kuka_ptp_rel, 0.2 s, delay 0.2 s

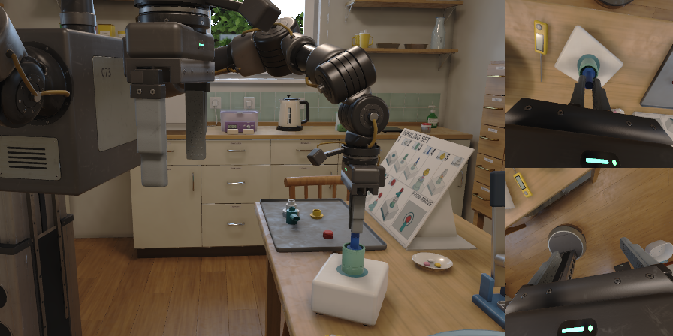R joints -13 136 22 122 -65 38 146, 388 -417 360, 0 0 -100, 0 -100 0, 110. L joints 105 -11 -119 59 -69 28 -11, 595 -11 164, 0 0 -100, -13 99 0, 14. Torso joints 736. Base. Camera 525 -812 442, -16 96 -21, 99 16 1

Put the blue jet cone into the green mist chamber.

L: PTP_REL {A1 -0.11, A2 0.03, A3 -0.05, A4 -0.03, A5 0.07, A6 -0.07, A7 -0.03}
L: GRIP(0.0)
